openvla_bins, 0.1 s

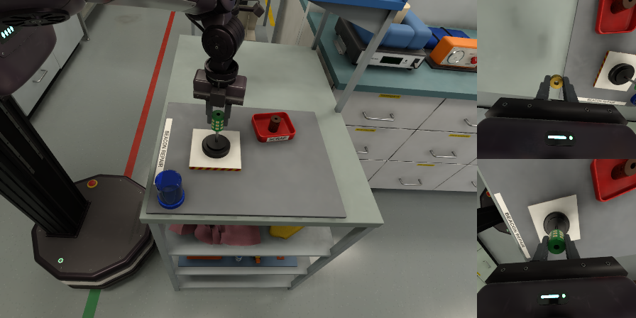R -51 -100 644, -11 61 79, 99 15 3, 30. L -49 -296 769, -12 61 78, 8 79 -60, 24. Base. Camera 1436, 11 -61 -79

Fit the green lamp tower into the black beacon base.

126 133 135 128 128 128 56 128 128 128 128 128 128 30 128 128 128
